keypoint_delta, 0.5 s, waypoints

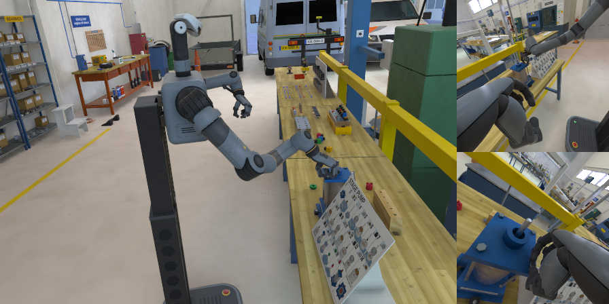R 398 713 1344, 6 100 -2, 92 -7 -38, 1, tips 17 33 107, 25 57 109, 6 44 72, -13 41 65. L 26 540 1786, -29 90 -32, -75 0 66, 10, tips 18 -28 108, 26 -65 109, 6 -44 74, -13 -40 67. Base. Camera 933, -3 38 92, 100 7 0

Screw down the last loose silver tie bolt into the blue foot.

R500499508503500505480499472t500499500i500501500m500500500r500500500 L500500500496501504503501498t500500500i501500500m500500499r500500499 B500500500
